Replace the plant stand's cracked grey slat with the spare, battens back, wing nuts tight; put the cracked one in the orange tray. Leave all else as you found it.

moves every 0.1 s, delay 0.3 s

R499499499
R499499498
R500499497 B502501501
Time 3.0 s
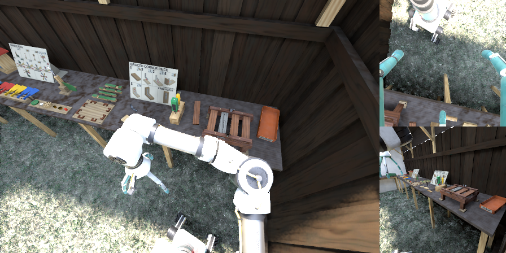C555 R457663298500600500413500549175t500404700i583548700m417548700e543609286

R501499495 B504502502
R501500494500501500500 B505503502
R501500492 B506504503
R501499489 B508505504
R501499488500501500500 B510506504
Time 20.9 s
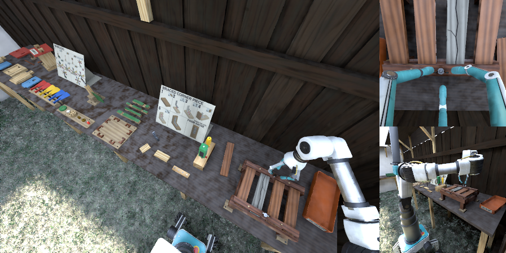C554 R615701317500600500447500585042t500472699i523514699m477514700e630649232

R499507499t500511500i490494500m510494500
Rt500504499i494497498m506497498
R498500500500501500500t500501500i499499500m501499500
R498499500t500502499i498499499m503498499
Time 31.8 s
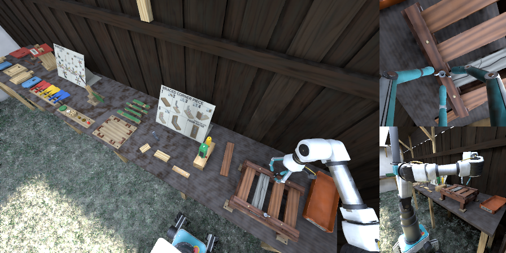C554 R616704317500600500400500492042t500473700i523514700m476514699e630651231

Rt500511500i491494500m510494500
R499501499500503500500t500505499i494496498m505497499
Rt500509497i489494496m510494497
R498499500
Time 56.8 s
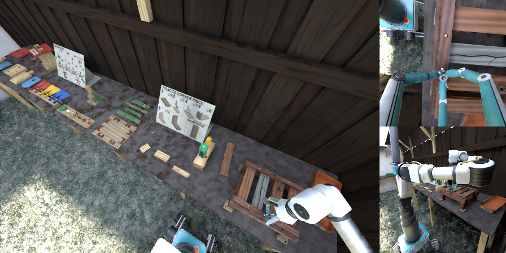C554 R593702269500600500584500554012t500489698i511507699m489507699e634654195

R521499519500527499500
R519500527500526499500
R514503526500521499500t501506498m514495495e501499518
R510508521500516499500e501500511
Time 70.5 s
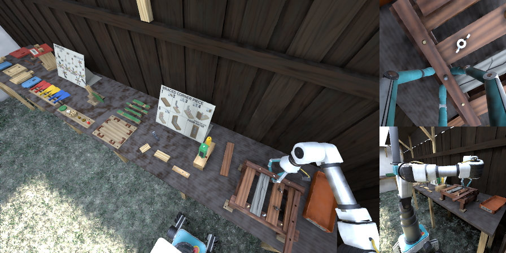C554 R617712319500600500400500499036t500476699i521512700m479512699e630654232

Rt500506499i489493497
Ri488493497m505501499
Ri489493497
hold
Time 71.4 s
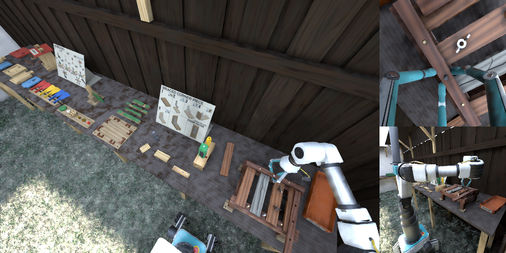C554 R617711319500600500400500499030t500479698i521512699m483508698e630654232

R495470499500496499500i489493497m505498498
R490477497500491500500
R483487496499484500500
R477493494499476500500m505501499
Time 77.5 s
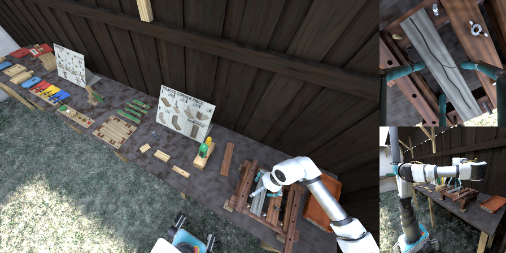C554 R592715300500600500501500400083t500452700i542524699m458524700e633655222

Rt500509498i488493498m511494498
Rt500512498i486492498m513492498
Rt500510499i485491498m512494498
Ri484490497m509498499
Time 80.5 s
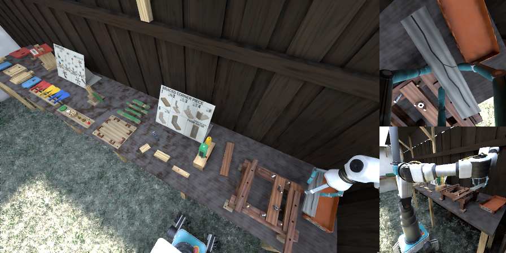C554 R656700297499600500492500400057t500468698i537520700m473513699e634649214

R556509497t500499500i493496499m500503500
R545521498500502498500t500499500i493497499
R531535498t500501500i490495499m504501500
R518548499t500505499i486493498m509498499
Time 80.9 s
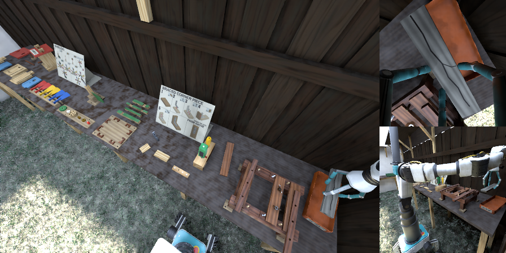C554 R678701296499600501489500401061t500466699i537520700m470516699e632647221

R508552499t500507498i485492497m510498498
R502549499t500506499i486493498
R499539499t500503500i488493498m506501499
R497526500t500501500i491494498m503503500
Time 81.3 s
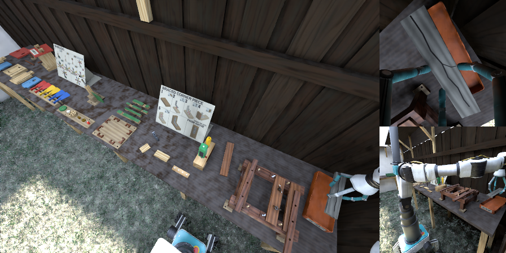C554 R687716296499600500488500401059t500466699i536520700m471515699e631653225

R497515500t500499500i492494498m502504500
Ri492495499m501504500
Ri493496499m500503500
Rt500502500i490495499m503502500
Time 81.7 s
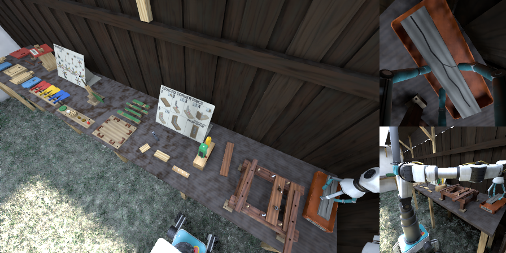C554 R687728296500600500488500401060t500466699i537520700m471515699e632658224

Rt500505499i486492498m507499499
Rt500506499i485491497m510498498
Rt500504499i487492498m508499499
R499501501500501500500t500503500i489493498m506501499
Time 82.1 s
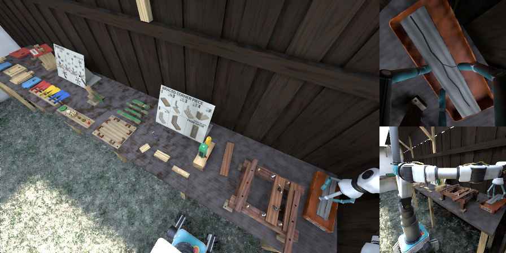C554 R687728296500600500488500401060t500466699i536520700m470516699e632658224

R500506502t500501500i490494498m503502500
R501516503500502500500i491495499m502503500
R500524502t501500500i492496499m501503500
R499527501m501503500
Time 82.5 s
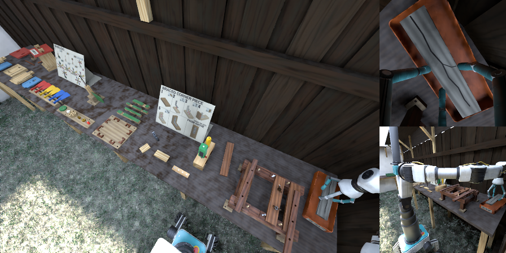C554 R687729296500600500487500401059t500466699i537520700m471515699e632659225

R499524500
R498519499t500501500i491495499m503502500
R498513499t500502499i490494498m504501499
Rm505501499
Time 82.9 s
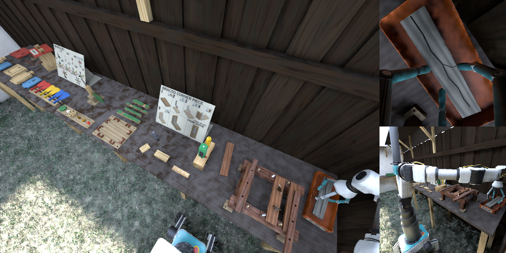C554 R688739297500600500486500401061t500466699i537520700m470516699e631662226

hold
R498499499t500504500i487492498m507500500
Rt500506500i484490497m510499499
Rt500507499m511499498
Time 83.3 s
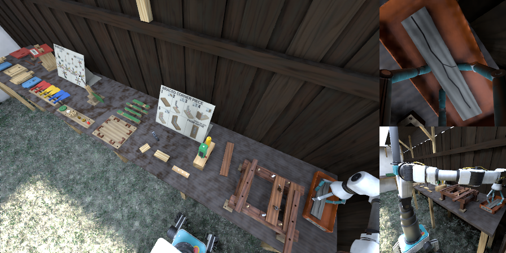C554 R688742297500600500486500401059t500466699i536520700m471515699e631664226

Rt500504499i486492497m508500498
Rt500502500i493496499m504500500
Rt500499500i499500500m499500500
R499498499t500498500i501500500m499501500
R499497499t500498500i501501500m498502500
R498494500t500497500i501501500m498502500
R498489500t500497500i502501500m497502500
R498480499t500491501i506504500m491506501
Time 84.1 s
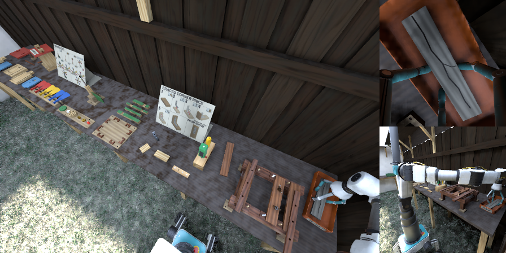C554 R688742297500600500486500401062t500466699i538521700m470515699e631664226

R498468499t500491501
R497455500i502502499m494505500
R495443501i498500500m498502500
R490438504i497498500
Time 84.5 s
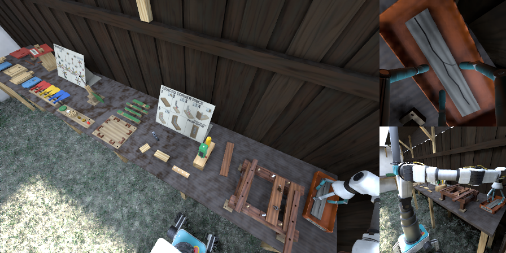C554 R688737297500600500486500401078t500457700i543524700m462520700e631662226

R482436507500499500500i496498500
R472442513500498500500t500496500i501501500m497502500e498474506
R461450519499497500500i502501500
R452462524499496500500m497502500
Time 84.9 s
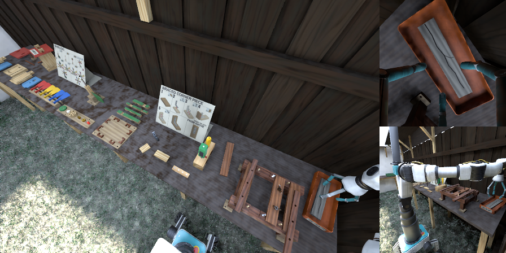C554 R685717298500600501486501401079t500455700i541523700m460522700e631653226

R445475528500496500500
R441485530500496501500
R439493531500496501500
R438496531500495501500
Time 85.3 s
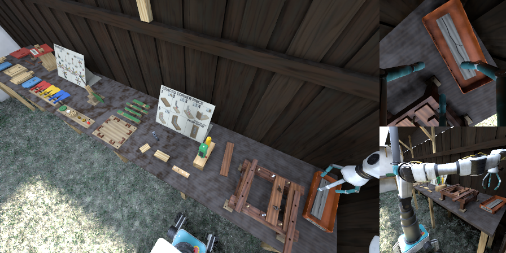C554 R671703306501600500490500400085t500451700i542524700m457524700e631647227

R439498531500495500500
R439498531500495500500
R439499531500495501500
R439499531500496501500
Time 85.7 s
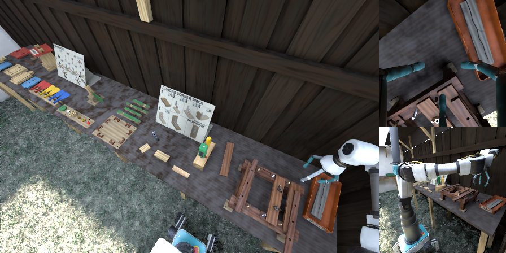C554 R650701317500600500496500400085t500451700i543524700m457524700e630647231

R439499531500496501500
R439499531500496500500
R439499531500495500500
R439499531500495500500
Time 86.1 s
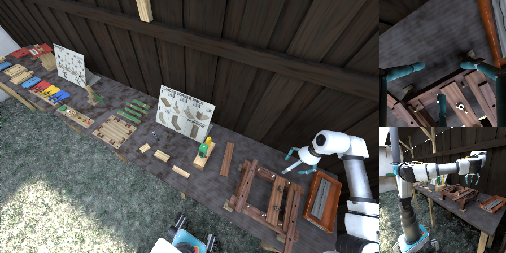C554 R630701328500600500501500400086t500451700i543524700m457524700e626648240

R439498531500495501500
R439498531500496501500
R439498531501496500500
R439499531501496500500
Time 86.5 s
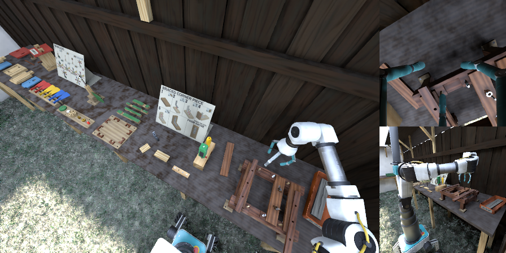C554 R609702338500600500507500400086t500451700i543524700m457524700e620648252

R439499531501495500500
R439499531500495500500
R439499531500495500500
R443504529500496500500
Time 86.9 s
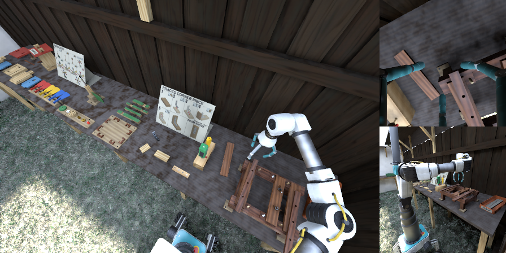C555 R589701349500600500512500401086t500451700i543524700m457524700e611647265

R450512526501496500500
R461526519
R475541512501498500500
R486549506
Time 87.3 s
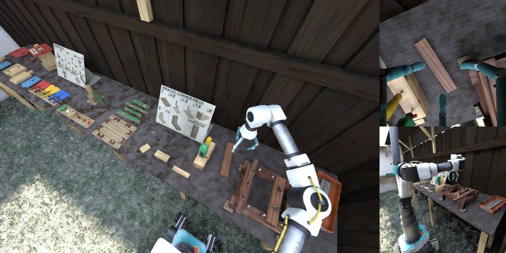C555 R570703359500600500517500402086t500451700i543524700m457524700e599647277

R494550502
R497541500
R499529499
R499518499
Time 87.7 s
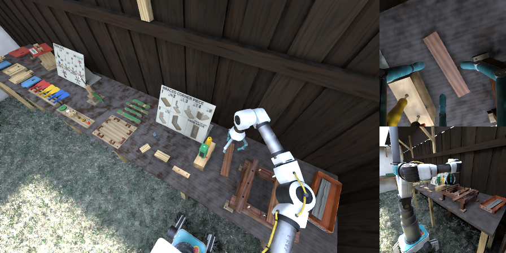C555 R563719363500600500519500402086t500451700i543524700m457524700e596655280

hold
hold
hold
hold
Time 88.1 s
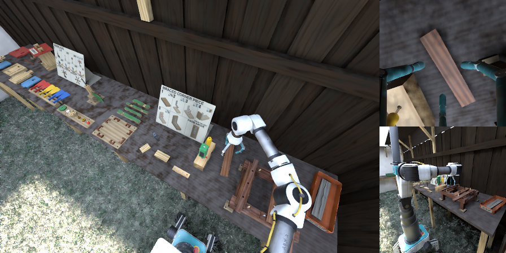C555 R563727363500600500519500402086t500451700i543524700m457524700e596659279

R498503498
R497508495
R496518490
R495525487
R494531486
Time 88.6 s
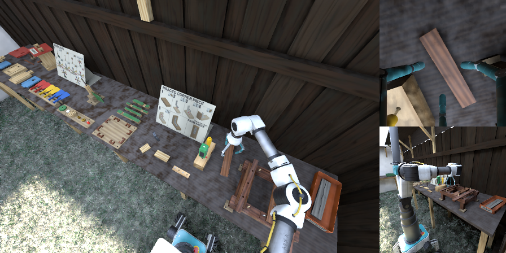C555 R563728362500600500519501402086t500451700i543524700m457524700e597660279

R494532487
R496527491
R497519495
R498510498
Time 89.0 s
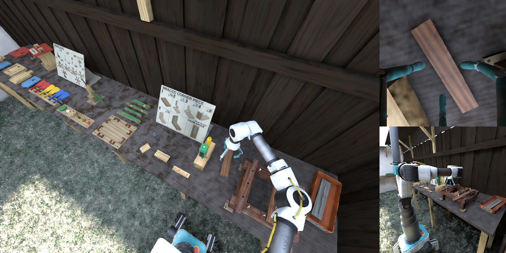C555 R562738358500600501519501402086t500451700i543524700m457524700e600665276

hold
hold
Rt500503500i498499500m503499500
Rt500508500i493496500m507496500
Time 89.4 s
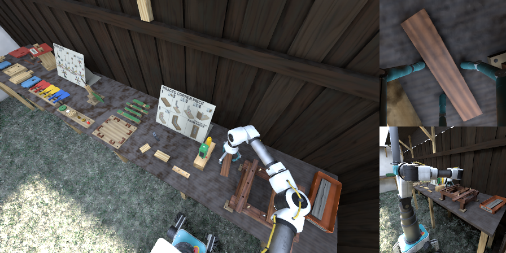C555 R561743357500600500519501402086t500451700i543524700m457524700e600668276

Rt500512500i490494500m510494500
Rt500505500i490494500m509495500
Rt500505500i495498500m504498500
Rt500503499
Rt500508499i492495499m506497499
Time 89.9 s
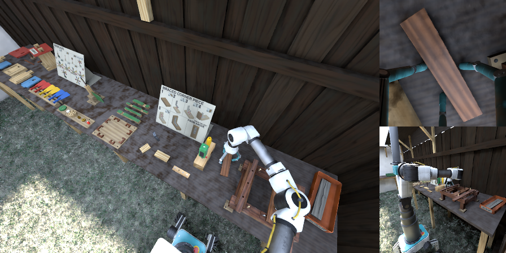C555 R561743357500600500519500402069t500461700i536521700m465520700e600668276

Rt500510497i486492497m512494497
Rt500509498i485491497
Rt500509498m510497498
Rt500507500m507501500
Rt500506500i486491498m506503500
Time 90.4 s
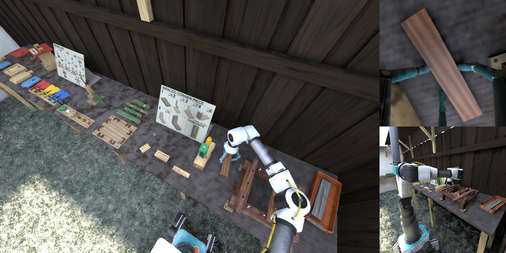C555 R561743357500600500519500402059t500466698i536521699m471515698e600668276

Rt500504500i488491498m504504500
Rt500502499i490492498m502505500
Rt501500500i492493499m501505501
R499497499t500499500i494495499m499504500
R499492499i494496499m499504500
R499482500m500503500
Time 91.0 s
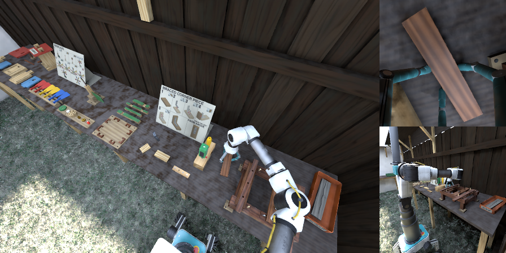C555 R561743357500600500519500402059t500467699i536521700m471515699e600668276

R499468500t500503500i487492498m505501500
R499455499t500507499i482489497m511498499
R499444499t500508499i482489496m512498498
R499437499t500506499i486492497m510500498
